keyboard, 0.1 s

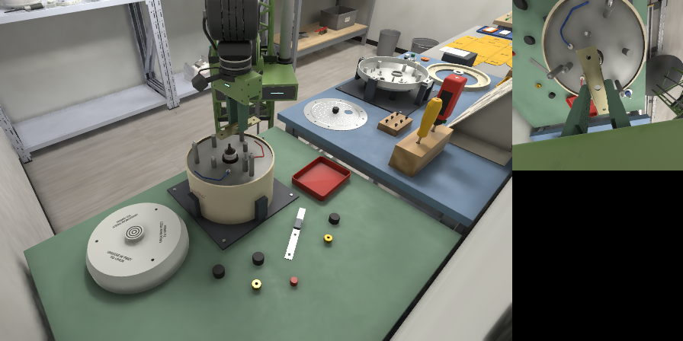R -40 390 600, 0 100 -1, -67 0 75, 25. Base. Camera 585, 0 66 75, 100 0 0

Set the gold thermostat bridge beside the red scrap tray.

> d19 w17 x15
